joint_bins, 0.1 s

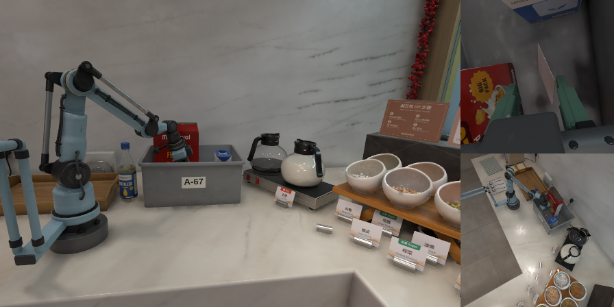R joints -42 11 127 -6 69 45, 329 267 1006, 33 17 -93, -2 -98 -19, 50. Camera 324 -747 1362, 17 95 -26, 99 -16 3

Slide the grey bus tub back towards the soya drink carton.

128 126 125 128 128 128 135
